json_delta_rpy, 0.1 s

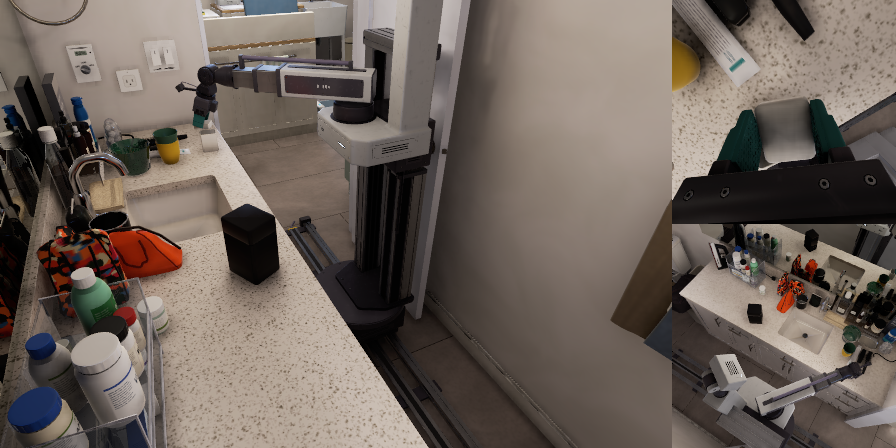R 524 -351 103, 30 -15 -94, -46 -89 0, 49. Base. Camera 737 1310 698, -36 -75 -56, -90 43 0

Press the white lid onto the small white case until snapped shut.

{"arm": {"position": {"x": -2.0, "y": 9.7, "z": 0.4}, "rotation": {"roll": -0.4, "pitch": -0.8, "yaw": 3.9}, "grip": 0.40}}
